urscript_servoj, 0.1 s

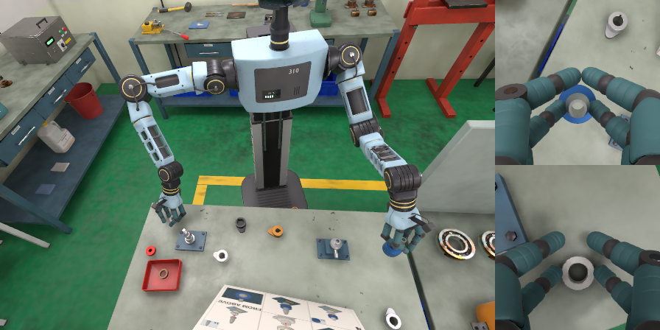R joints -6 96 -37 112 -142 39 -3, 399 -503 26, 40 -26 -88, -55 -84 0, 18, tips 19 -18 130, 19 16 129, -19 23 131, -19 -23 131. L joints 44 10 -15 77 6 -88 113, 673 245 178, 52 12 -84, 22 -98 0, 0, tips 19 11 128, 19 -5 127, -19 -17 131, -19 18 131. Torso joints 781. Base. Camera 870 -186 923, -61 2 -79, 13 99 -7
servoj([-0.1021, 1.6713, -0.6447, 1.9461, -2.4770, 0.6849, -0.0475]) # right
rq_move(214) # right
set_thumb([0.019, -0.018, 0.130]) # right
set_index([0.019, 0.016, 0.129]) # right
set_middle([-0.019, 0.023, 0.131]) # right
set_ring([-0.019, -0.023, 0.131]) # right
servoj([0.7756, 0.1742, -0.2567, 1.3455, 0.1053, -1.5426, 1.9670]) # left
rq_move(255) # left
set_thumb([0.019, 0.011, 0.128]) # left
set_index([0.019, -0.005, 0.127]) # left
set_middle([-0.019, -0.017, 0.131]) # left
set_ring([-0.019, 0.018, 0.131]) # left
set_torso([0.781])
set_base([0.000, 0.000, 0.0000])

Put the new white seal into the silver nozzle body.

servoj([-0.0806, 1.7734, -0.6558, 2.0071, -2.4220, 0.6665, -0.0193]) # right
rq_move(216) # right
set_thumb([0.019, -0.019, 0.130]) # right
set_middle([-0.019, 0.018, 0.130]) # right
set_ring([-0.019, -0.017, 0.129]) # right
servoj([0.7738, 0.1757, -0.2554, 1.3524, 0.1064, -1.5472, 1.9666]) # left
set_thumb([0.019, 0.011, 0.129]) # left
set_middle([-0.019, -0.005, 0.126]) # left
set_ring([-0.019, 0.005, 0.127]) # left
set_base([0.000, 0.000, -0.0001])
